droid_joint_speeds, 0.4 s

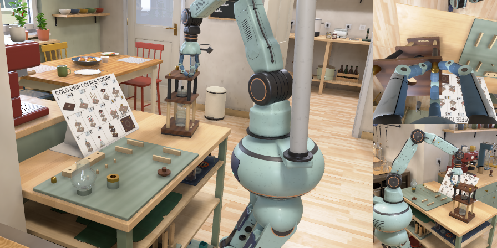R joints 56 20 96 5 62 -103, 278 -409 306, 0 0 -100, 71 70 0, 14, tips 0 -16 145, 14 8 146, -11 6 146. Torso joints 309. Base. Camera 262 1290 657, 1 -94 -33, -100 -3 4

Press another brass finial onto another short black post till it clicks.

[0.00, -0.01, 0.00, 0.00, 0.00, 0.00, 0.75, 0.000, -0.023, 0.002, 0.021, 0.011, 0.001, -0.027, 0.016, 0.002, 0.000, 0.000, 0.000, 0.000]
